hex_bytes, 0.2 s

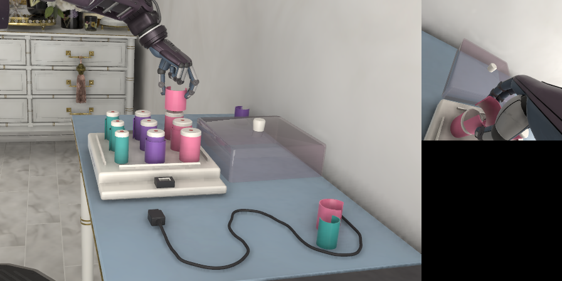R -60 269 1207, -1 100 0, 99 0 -16, 42, tips 13 12 104, 20 67 105, 5 66 105, -9 36 47, -18 35 43. Base. Camera 418, 2 30 95, 100 -7 0

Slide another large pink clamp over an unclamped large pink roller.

7FD7F78F4800800800AB6800800800800800800800800800800800800800800800800800800
